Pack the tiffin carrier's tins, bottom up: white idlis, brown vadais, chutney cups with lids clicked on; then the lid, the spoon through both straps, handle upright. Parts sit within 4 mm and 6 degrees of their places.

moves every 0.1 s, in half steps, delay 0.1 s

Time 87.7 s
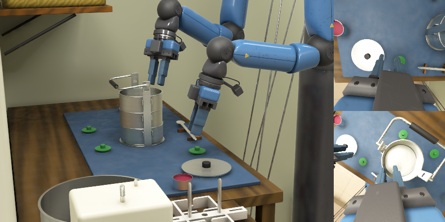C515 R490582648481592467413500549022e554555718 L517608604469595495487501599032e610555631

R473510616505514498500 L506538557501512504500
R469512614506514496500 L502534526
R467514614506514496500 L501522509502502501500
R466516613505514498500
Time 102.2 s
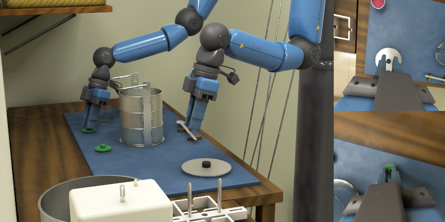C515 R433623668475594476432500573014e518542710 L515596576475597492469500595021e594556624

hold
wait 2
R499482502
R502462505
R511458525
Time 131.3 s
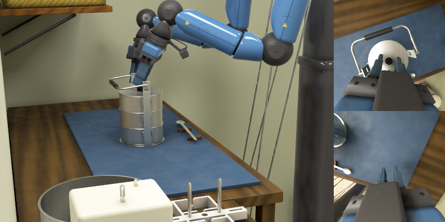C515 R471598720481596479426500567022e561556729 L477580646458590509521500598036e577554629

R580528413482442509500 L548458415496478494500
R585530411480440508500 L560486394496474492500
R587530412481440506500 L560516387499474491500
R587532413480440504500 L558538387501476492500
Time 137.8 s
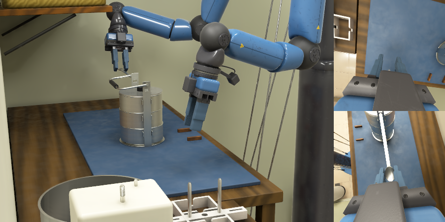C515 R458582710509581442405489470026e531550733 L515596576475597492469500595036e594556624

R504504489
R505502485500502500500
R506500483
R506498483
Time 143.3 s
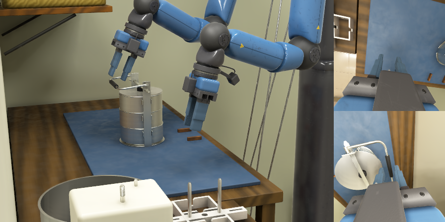C515 R461576640460591487413458472030e538548702 L515596576475597492469500595036e594556624

hold
R494516498500500500497
R489530496499502502500
R486534497
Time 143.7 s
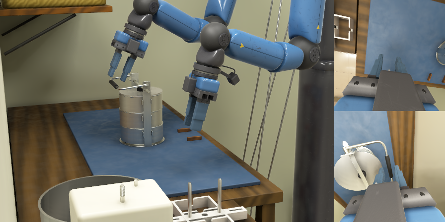C515 R461577640461591487413458472030e538548702 L515596576475597492469500595036e594556624

R486532497
R492520497500500500497
hold
hold
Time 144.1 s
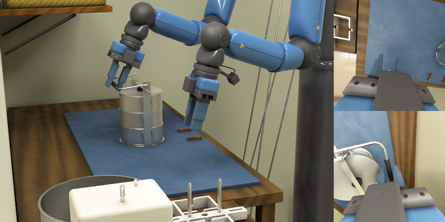C515 R458584639460591487413458473024e537548702 L515596576475597492469500595036e594556624

R500498500499500502497
hold
R500498500500500500497
hold
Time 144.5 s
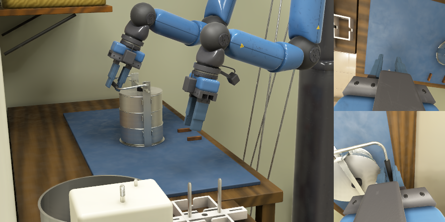C515 R458583639459590487414457473021e537548702 L515596576475597492469500595036e594556624

R500500500500500500497
hold
R502500501500500500497
hold
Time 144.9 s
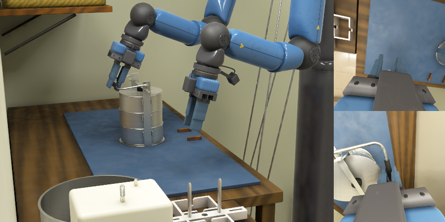C515 R458583639459590487414457473015e537548702 L515596576475597492469500595036e594556624

R502500501500500500497
hold
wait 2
R502478501498500506500
R504458501497500514500
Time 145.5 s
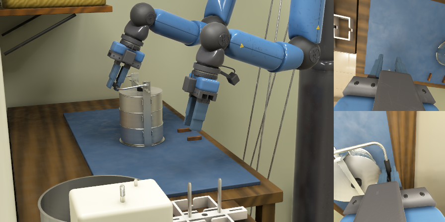C515 R458583639459590487414457473013e537548702 L515596576475597492469500595036e594556624

R509446503496500518500
R517442506494500519500
R525442508494500519500
R532448511494500519500
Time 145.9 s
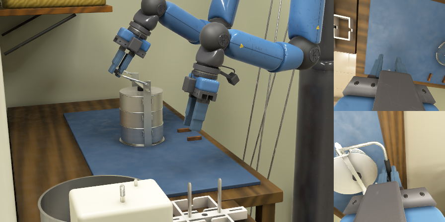C515 R460571640446583483421444475013e542550704 L515596576475597492469500595036e594556624

R538454513494500519500
R544460513494500519500
R548468514494500517500
R552476516494500517500
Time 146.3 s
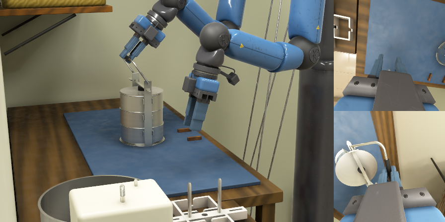C515 R469561643434573480431431478013e550553711 L515596576475597492469500595036e594556624

R547486516495500515500
R540492514496500511500
R523498508496500505500
R508500503
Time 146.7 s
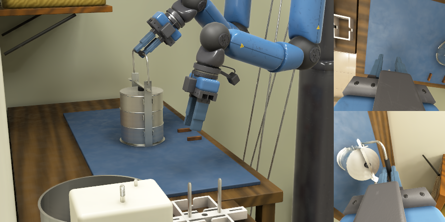C515 R478558646427564477439423480013e559556720 L515596576475597492469500595036e594556624

hold
hold
R500500500500500500519
hold
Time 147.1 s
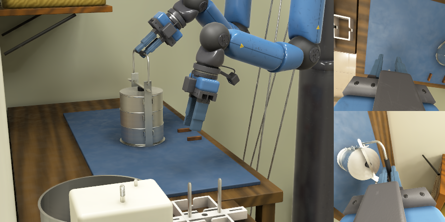C515 R478558646427564477439423480013e559556721 L515596576475597492469500595036e594556624

hold
hold
hold
hold
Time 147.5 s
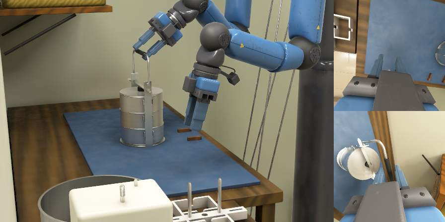C515 R478558646427564477439423480032e559556721 L515596576475597492469500595036e594556624

hold
hold
R514488503
R528478510
R538476517
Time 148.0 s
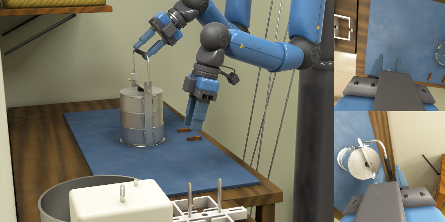C515 R479557646427564477439423480032e559556721 L515596576475597492469500595036e594556624

R545480528
R557494545
R565506558
R561508557
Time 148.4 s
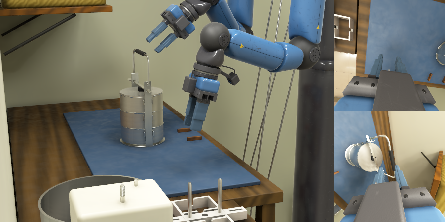C515 R490554653427564477439423480032e564556728 L515596576475597492469500595036e594556624

R551508549500500500538
R533516533
R516522514
R505516504
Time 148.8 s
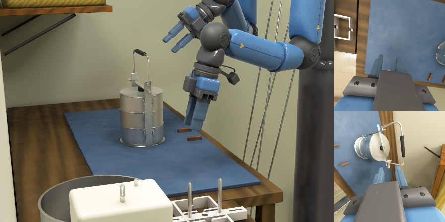C515 R501556663427564477439423481033e570555743 L515596576475597492469500595036e594556624

hold
hold
hold
hold
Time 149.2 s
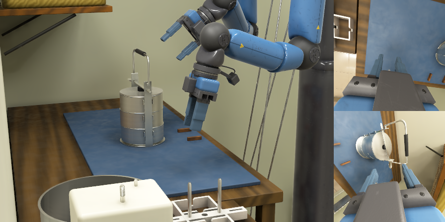C515 R501559664427564477439423480070e570555745 L515596576475597492469500595036e594556624

hold
hold
hold
hold
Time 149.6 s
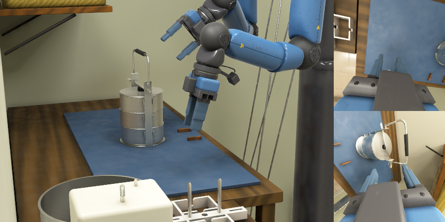C515 R502558664427564477439423481070e570555745 L515596576475597492469500595036e594556624

hold
hold
hold
hold
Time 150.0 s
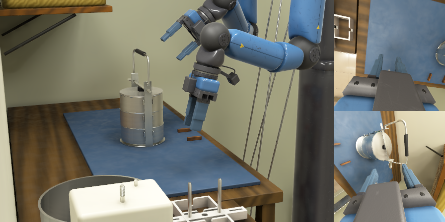C515 R502558664427564477439423480070e570555745 L515596576475597492469500595036e594556624

hold
